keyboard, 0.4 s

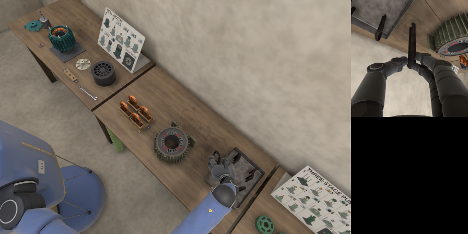R 317 1103 341, 9 72 69, -99 0 12, 7, tips 0 -15 176, 15 15 178, -15 15 178. Base. Camera 1360, 7 88 47, 100 -8 0

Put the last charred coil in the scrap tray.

> d49 f7 s46 e11 x7
